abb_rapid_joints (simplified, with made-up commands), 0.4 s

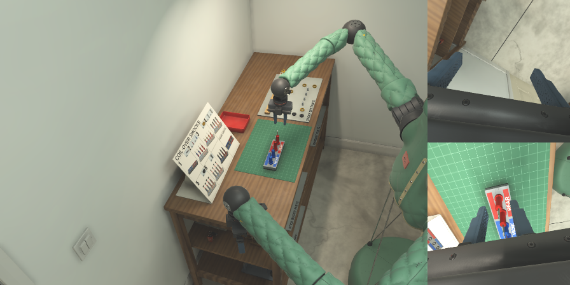R joints -34 109 33 122 101 -78 -30, 611 -451 151, 0 1 -100, -95 32 0, 36. L joints 91 46 -77 96 92 -103 50, 821 258 231, 0 0 -100, 0 100 0, 110. Torso joints 582. Base. Camera 755 1019 1395, 10 -73 -67, -99 -3 -12
T_ROB_R: MoveAbsJ [-34.3,108.8,32.5,121.7,101.4,-78.4,-29.9], v10, fine, tool0;
T_ROB_R: g_MoveTo 36.4;
T_ROB_L: MoveAbsJ [91.4,46.0,-77.1,95.8,92.0,-103.5,50.1], v10, fine, tool0;
T_ROB_L: g_MoveTo 110.0;
Set_torso [581.9];
Set_base [0.0,0.0,0.0];

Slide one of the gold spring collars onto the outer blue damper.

T_ROB_R: MoveAbsJ [-26.2,95.7,28.4,122.6,95.2,-88.5,-35.9], v300, fine, tool0;
T_ROB_R: g_MoveTo 40.4;
T_ROB_L: MoveAbsJ [91.3,46.0,-77.2,95.6,92.0,-103.4,50.0], v10, fine, tool0;
Set_base [0.1,0.1,0.0];
